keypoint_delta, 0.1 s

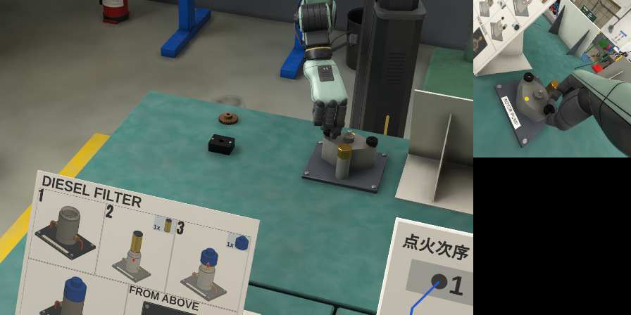R 241 1005 1589, 0 100 0, 19 0 -98, 9, tips 14 37 149, 25 77 150, 8 53 84, -13 50 75. Base. Camera 1099, 1 57 82, 100 -2 0

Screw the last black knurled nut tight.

R501500501501499490497499508t509506498i496495498m500500500r500500500 B500500500
